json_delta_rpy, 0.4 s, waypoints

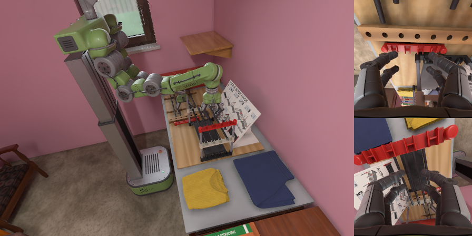R 556 -390 328, 0 0 -100, -97 23 0, 33, tips 19 -24 146, 18 25 146, -18 25 147, -18 -25 147. L 450 -59 108, 0 -32 -95, 100 1 -1, 64, tips 18 40 147, 18 -40 146, -18 -40 146, -18 40 147. Base. Camera 323 -1078 952, 4 75 -66, 98 -17 -13

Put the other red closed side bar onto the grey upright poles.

{"right": {"position": {"x": -15.3, "y": 11.5, "z": -23.9}, "rotation": {"roll": 0.1, "pitch": 0.1, "yaw": 11.0}, "thumb": {"thumb_x": 0.0, "thumb_y": -0.1, "thumb_z": 0.0}, "index": {"index_x": 0.0, "index_y": 0.1, "index_z": -0.1}, "middle": {"middle_x": 0.0, "middle_y": -0.1, "middle_z": 0.1}, "ring": {"ring_x": 0.0, "ring_y": 0.1, "ring_z": 0.1}}, "left": {"position": {"x": 1.8, "y": -33.8, "z": -11.6}, "rotation": {"roll": -1.7, "pitch": -0.5, "yaw": 0.5}, "thumb": {"thumb_x": 0.0, "thumb_y": 0.2, "thumb_z": 0.0}, "index": {"index_x": 0.0, "index_y": -0.3, "index_z": 0.0}, "middle": {"middle_x": 0.0, "middle_y": -0.3, "middle_z": 0.0}, "ring": {"ring_x": 0.0, "ring_y": 0.3, "ring_z": 0.0}}, "base": {"forward": -0.1, "left": 0.0, "turn_left": 0.0}}
